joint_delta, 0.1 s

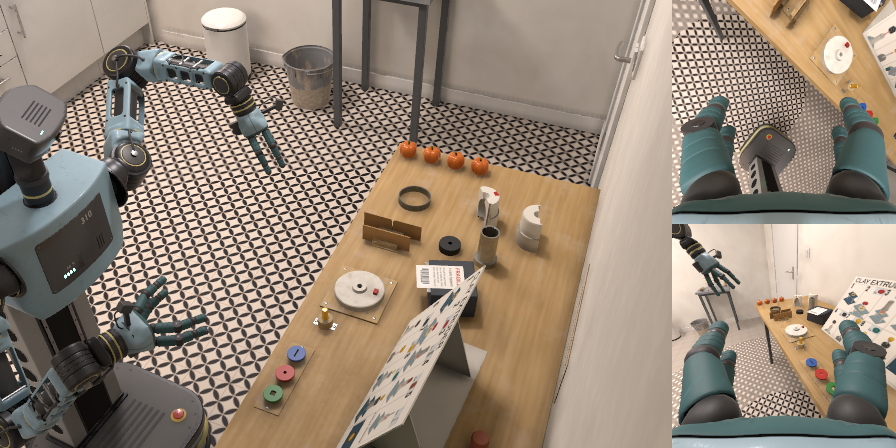R joints 15 16 1 133 83 -73 64, 427 -55 266, 33 94 -7, 94 -33 -4, 112, tips 19 -66 131, 19 66 131, -19 66 131, -19 -66 131. L joints 55 135 -40 125 123 -69 136, 333 455 254, 43 -1 -90, 62 -73 30, 112, tips 19 66 131, 19 -66 131, -19 -66 131, -19 66 131. Torso joints 604. Base. Camera 1106 -731 1291, -33 67 -67, 90 44 -1

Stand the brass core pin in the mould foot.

R500500500499500500500500 B510562472
